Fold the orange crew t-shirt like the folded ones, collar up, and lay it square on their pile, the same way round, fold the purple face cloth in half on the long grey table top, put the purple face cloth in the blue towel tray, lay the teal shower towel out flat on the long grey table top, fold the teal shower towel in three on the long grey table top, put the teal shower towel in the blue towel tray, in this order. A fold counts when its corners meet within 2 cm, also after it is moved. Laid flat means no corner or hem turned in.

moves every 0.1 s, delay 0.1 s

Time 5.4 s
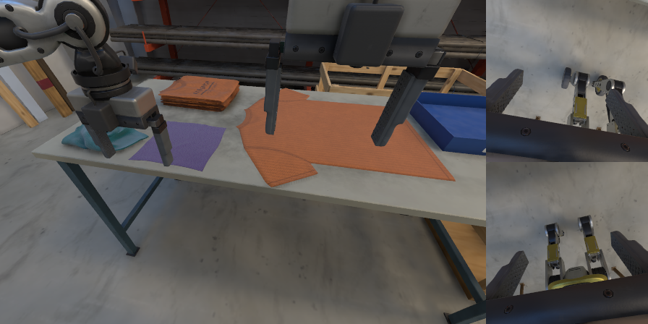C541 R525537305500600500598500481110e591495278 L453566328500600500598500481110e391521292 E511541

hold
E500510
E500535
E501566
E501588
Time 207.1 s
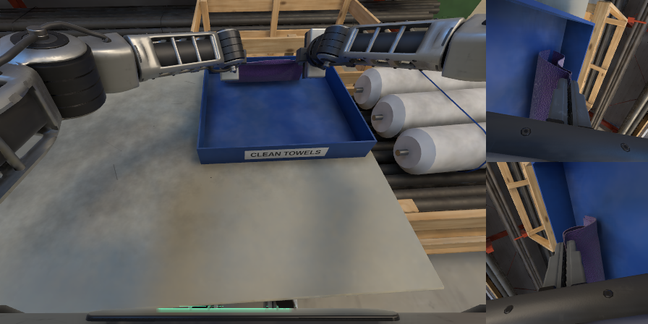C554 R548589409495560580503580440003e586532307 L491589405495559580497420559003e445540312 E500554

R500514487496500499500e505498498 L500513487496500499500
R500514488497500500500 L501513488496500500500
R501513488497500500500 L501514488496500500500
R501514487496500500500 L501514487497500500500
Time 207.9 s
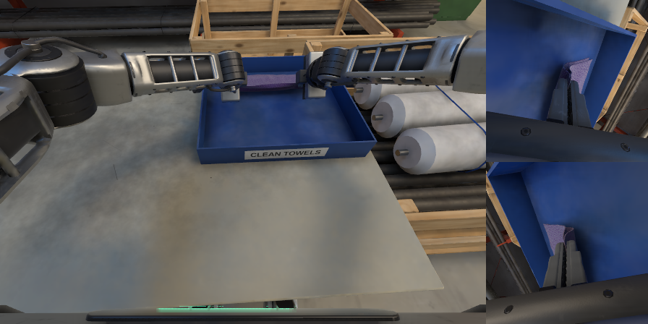C554 R548601398496568573503573432003e590534305 L492601394495568573496427568003e440544311 E500554

R501508493498500500500 L500507493498500500500
hold
R500501499 L500501499499500500500
hold
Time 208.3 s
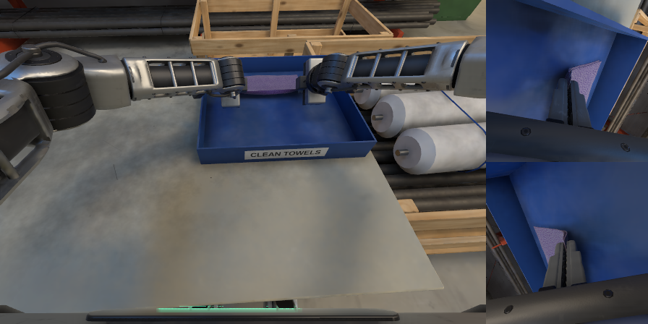C554 R548603396496569572503572431003e591534305 L492603392495569572496428569003e440545311 E500554

hold
R500500500500500500521 L501500500500500500521
hold
L500500500
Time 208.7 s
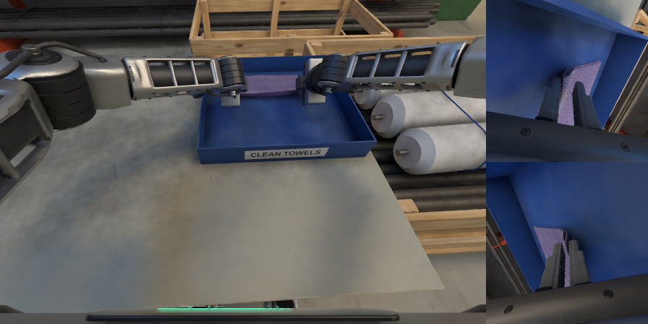C554 R548603396496569572503572431024e591534305 L492603392495570572496428570024e440545311 E500554

hold
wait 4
R501498490498499499500 L500498491499500499500e495495501
R502495481496499499500 L501496481497500499500e489491500
R502490476495500499500 L501491476495500500500
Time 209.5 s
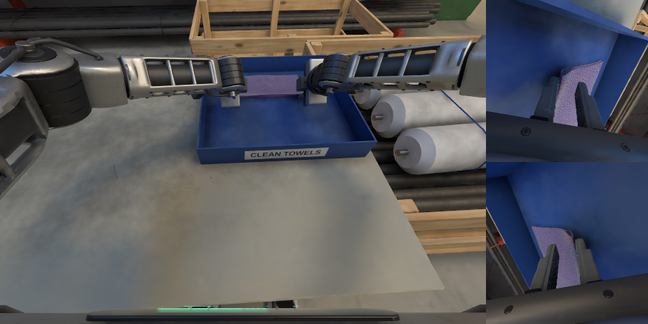C554 R549602391496571570504570429024e594532304 L492603388496571570495430571024e437543311 E500554

R502485475493500499500 L501486475493500500500
R501478478491500499500 L501478477492500499500
R500472481490500500500e507475493 L500472480491500499500
R500472481491500500500e506477493 L500472481490500499500
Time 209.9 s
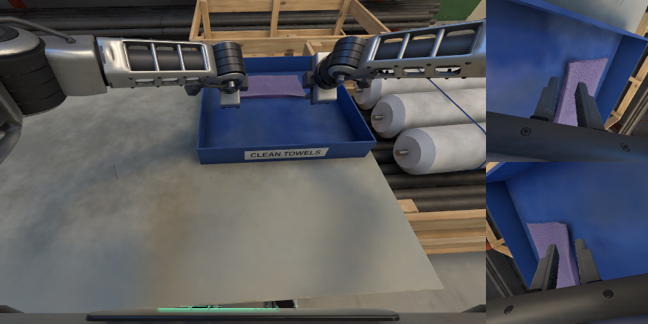C554 R549593382496579561505561421024e598523300 L493593378497579561495438579024e432536311 E500554

R501476480491500499500e505480493 L501476481491501500500
R501479479492501500500 L498480480492501500500
R501481479492501500500 L496481479492501500500
R501482478492501500500 L493482478492501500500
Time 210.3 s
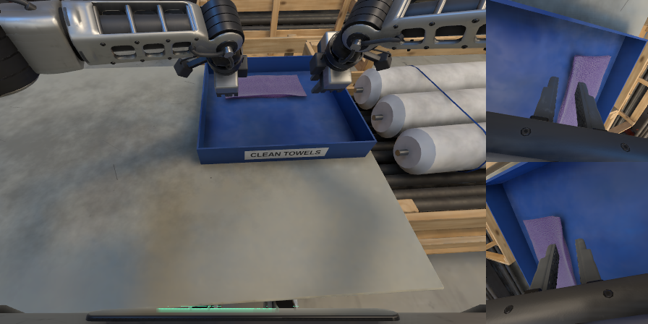C554 R550583372497586550505550414024e601516297 L492584369498586551496449586024e428530310 E500554

R501483477493501500500 L491483478493501500500
R501484476493501499500 L488484477493500500500
R501484476492501499500 L486484477493500500500
R501484475492501500500 L483485477492501500500
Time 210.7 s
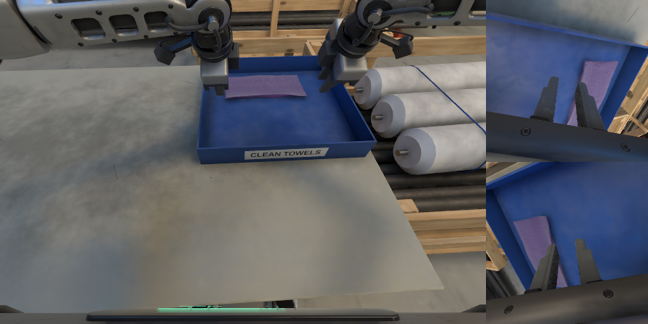C554 R550576362499592540504540409024e604511293 L487576359498591541496459591024e421526307 E500554

R502485474493501500500 L481485476492501500500
R502486474493501500500 L479487475492501500500
R501488473492501500500 L477488475493501500500
R501489472492501500500e505491491 L475489474493501500500
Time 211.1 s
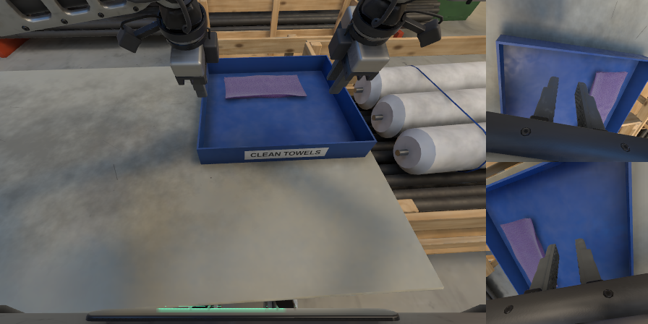C554 R551569350499595530502530405024e608509289 L478570348499595531498469595024e412523303 E500554

R502489472493501499500 L473490473492501500500
R502491471493501499500 L471492473492501500500
R502494470492501500500 L469493473492501500500
R502495469492501500500 L467495472492500500500
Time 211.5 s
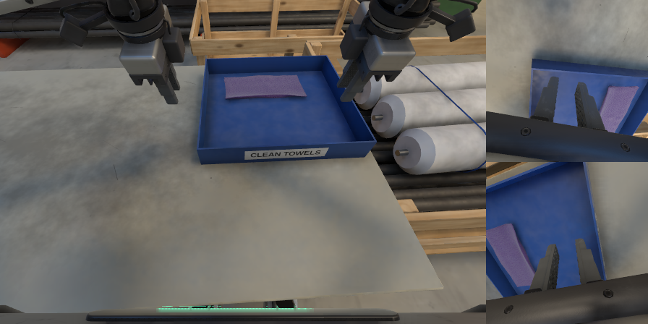C554 R552566337500598519501519402024e611506284 L465566335500598519499481598024e400522295 E500554

R502496470493501500500 L468496473493500500500
R502497476494500500500 L473498478494501500500
R501499483496500500500 L481500485496501500500
R501501491 L491501492
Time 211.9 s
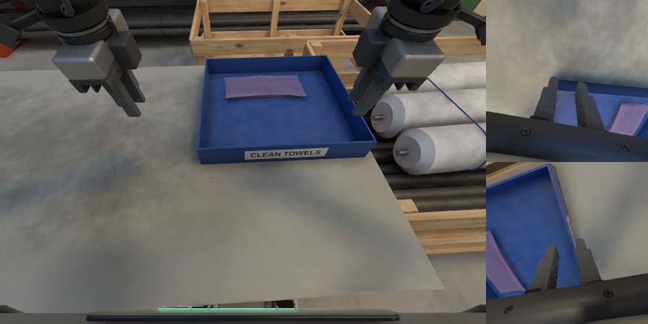C554 R553564326500599511500511401024e613506281 L453565326501599511500489599024e390523285 E500554

R500500497499500500500
R500500500 L500500500
L500500501
hold
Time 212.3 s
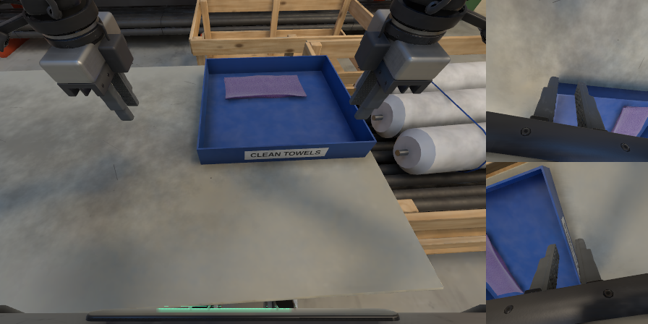C554 R553564325500600510500510400024e614506281 L452565325501599511500489599024e390523285 E500554

hold
B498500503
B491500514
B481500529
R499499499 L499499498 B471499543
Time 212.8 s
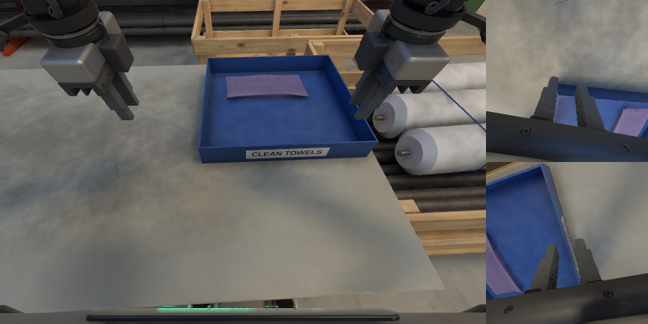C554 R553565325500600510500510400024e612506281 L452565325500599511500489599024e389523281 E500554

B463498554
R499500500 L499499499 B458497563
B455497568
B453497570
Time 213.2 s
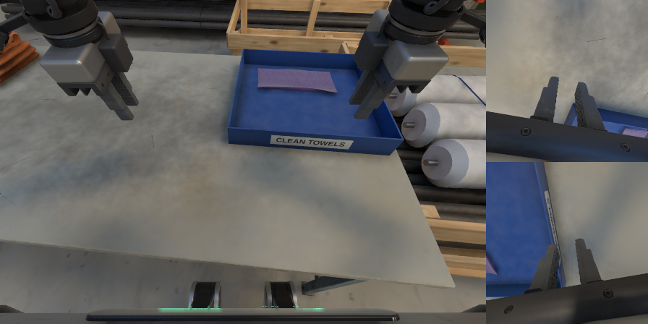C554 R552564325500600510500510400024e612506282 L452565325501599511500489599024e388523279 E500554

B454497569
B458497564
B463498556
B470499545
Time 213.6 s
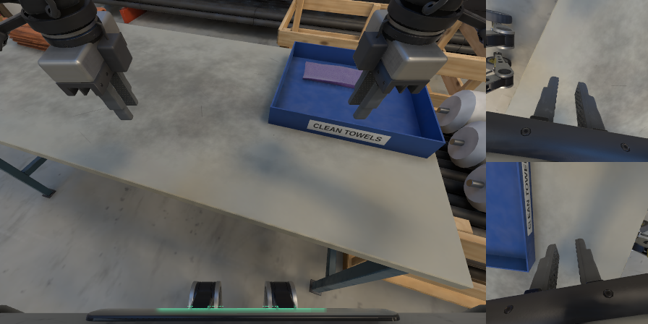C554 R552564325500600510500510400024e612506282 L452565325501599511500489599024e388523281 E500554

B479499533
R501500500 L501501501 B489500518
B497500507
L501501501 B501500507
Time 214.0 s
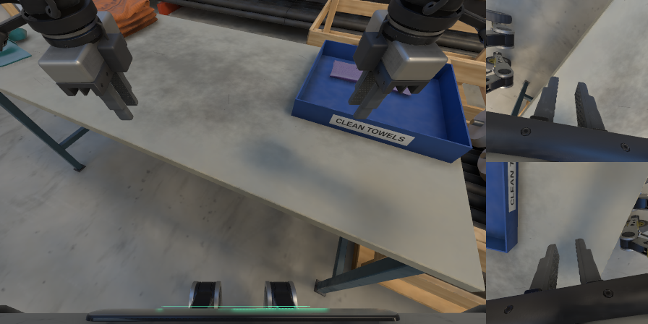C554 R553564325500600510500510400024e613506281 L452565325501599511500489599024e390523285 E500554

B501500515
R500500500 L500500500 B500500524
L499500500 B499500533
B499500542
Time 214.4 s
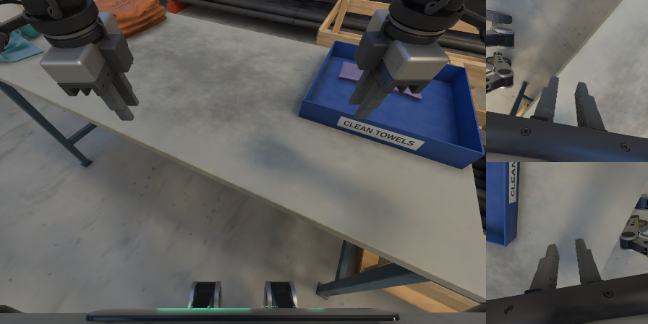C554 R553564325500600510500510400024e613506283 L452565325501599511500489599024e389523283 E500554

R499500500 B500500549
B500500555
L499500500 B500500561
B500500567
